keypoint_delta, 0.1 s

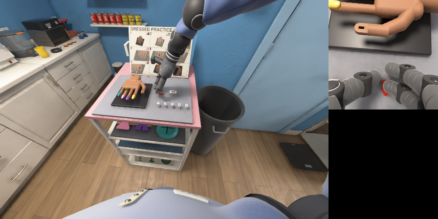R -36 373 490, -38 93 4, 10 0 100, 3, tips 0 -15 176, 15 11 178, -15 11 178. Camera 430, 0 74 67, 100 0 0

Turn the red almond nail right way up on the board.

R500503500500501505500501496t500504500i500496500m500496500
